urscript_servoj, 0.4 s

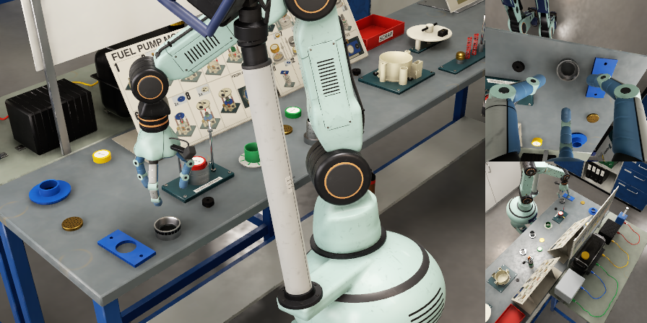R joints -53 -5 119 -11 59 -12, 219 268 113, 0 0 -100, 36 93 0, 72, tips 0 -45 147, 38 22 146, -38 22 147. Torso joints 144. Base. Camera -821 972 910, 64 -57 -51, -69 -72 -5
servoj([-0.9178, -0.0857, 2.0727, -0.1868, 1.0362, -0.2031])
rq_move(125)
set_thumb([0.000, -0.045, 0.147])
set_index([0.038, 0.022, 0.146])
set_middle([-0.038, 0.022, 0.147])
set_torso([0.144])
set_base([0.000, 0.000, 0.0000])

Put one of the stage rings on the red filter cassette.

servoj([-0.9050, -0.0346, 2.1348, -0.1944, 0.9183, -0.2072])
